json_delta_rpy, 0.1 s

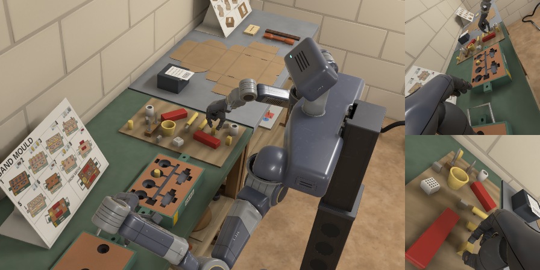R 432 -292 910, 0 0 -100, 100 -9 0, 6, tips 15 32 124, 15 61 126, 6 44 74, -10 40 66, -21 39 59. L 391 422 1063, 6 -16 -98, -34 92 -17, 96, tips 15 12 123, 21 -106 124, 4 -106 125, -13 -107 122, -28 -104 102. Base. Camera -111 1221 2109, 29 -74 -61, -91 -41 7

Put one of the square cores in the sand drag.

{"right": {"grip": 0.00, "thumb": {"thumb_x": 0.0, "thumb_y": 2.5, "thumb_z": -0.5}, "index": {"index_x": 0.5, "index_y": -2.6, "index_z": -1.0}}}
